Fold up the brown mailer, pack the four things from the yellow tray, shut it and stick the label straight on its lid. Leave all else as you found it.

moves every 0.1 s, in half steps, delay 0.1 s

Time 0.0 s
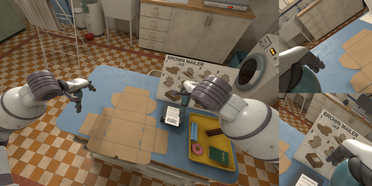C552 R559627338500600500528500596119t521486652i530630654m506630655e639612246 L437643349500600500472500404119t522514652i530370654m506370654e340655292

hold
R500494500 L500494500e496490498
R500478500e496500505 L500478500e491468496
R501460498e491494507 L498460499e490446493
R499448497e491482507 L501448498e490438493
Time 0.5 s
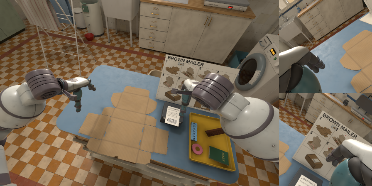C552 R559624338500600500528500596119t521486652i530630654m506630655e639611247 L437640349500600500472500404119t522514652i530370654m506370654e339652292

R498442499e491468507 L501442498e493436497
R500444500e491464505 L500442500e496438500
R501452503e493466501 L499450502e495446496
R499464502e494470498 L499462502e493450491
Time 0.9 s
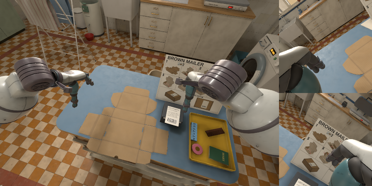C552 R559612337500600500528500596119t521486652i530630654m506630655e637606248 L437629348500600500472500404119t522514652i530370654m506370654e338639292

R500478500e497478497 L500478500e492460488
R500492500e498494499 L500494500e493480491
hold
hold
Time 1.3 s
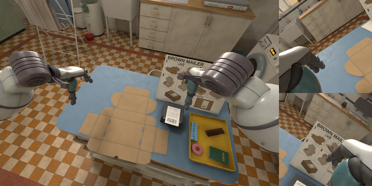C552 R559609337500600500528500596119t521486652i530630654m506630655e636601248 L437625348500600500472500404119t522514652i530370654m506370654e337631290

hold
hold
hold
R498502499
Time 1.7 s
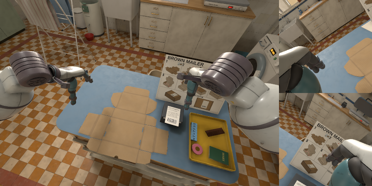C552 R559609338500600500528500596119t521486652i530630654m506630655e636602248 L437625348500600500472500404119t522514652i530370654m506370654e337631290

R495506502498500504500
R488510502499498506500e502502496
R484512502498498510500e502500496
R478514501499498513500e502504496
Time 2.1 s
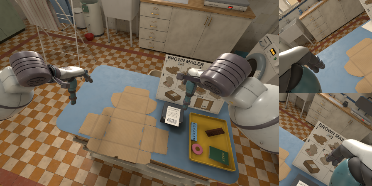C552 R558610338497600500527501596119t521486652i530630654m506630655e636602248 L437625349500600500472500404119t522514652i530370654m506370654e337631290

R473518501497498516500e502504494
R469524502496498520500e503504493
R463526499494498524500e503504493
R460528498493498525500e504508491
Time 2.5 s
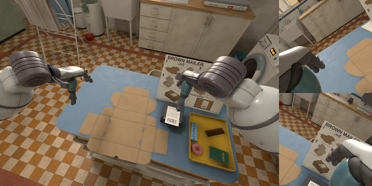C552 R551614338485599497525507597119t521486652i530630654m506630655e636603247 L437625348500600500472500404119t522514652i530370654m506370654e337631290

R455526498494498530500e501508492
R450526496492500534500e506508487
R446528494490502537500e506510487
R443524491487504540500e506510487
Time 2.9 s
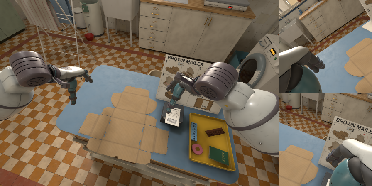C552 R540620337465593491522517596119t521486652i530630654m506630655e637604246 L437625348500600500472500404119t522514652i530370654m506370654e337631290

R441524490485506544500e503512488
R440518492484508547500e507512483
R440516492482510551500e505512485
R442510492479514554500e505514483
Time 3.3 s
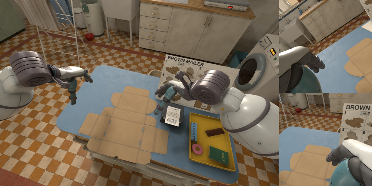C552 R527623335438577484518534592119t521486652i530630654m506630655e638606244 L437625348500600500472500404119t522514652i530370654m506370654e337631290

R446504494475516557500e506512481
R451498498473520558500e505512483
R458494506469524561500e506514481
R467490512466526564500e507514479
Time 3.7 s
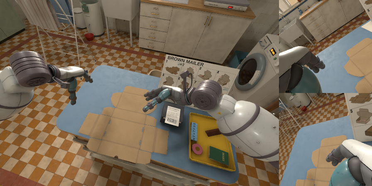C552 R514623334412544483511555583119t521486652i530630654m506630655e639608241 L437625348500600500472500404119t522514652i530370654m506370654e337631290

R477480518462530567500e508514477
R487468520459532569500e509512475
R496452520457532569500e509510475
R503434519456528566500e506506481
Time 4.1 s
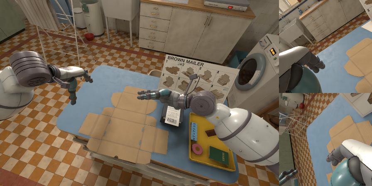C552 R509617338400501494497575566119t521486652i530630654m506630654e640611237 L437625349500600500472500404119t522514652i530370654m506370654e337631290

R507424514458522562500e505502485
R513420514457518560500e507500483
R520422515457518558500e504502486
R526428520456518557500e503504488
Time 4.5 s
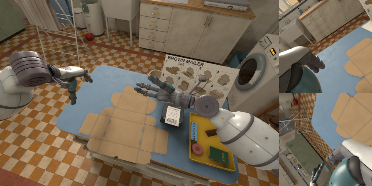C552 R512598343413456520467585541119t521486652i530630654m506630654e641611233 L437625348500600500472500404119t522514652i530370654m506370654e337631290

R534434523455518559500e504502486
R539442526453516558500e503502488
R545452528451516557500e504502486
R546464529449516557500
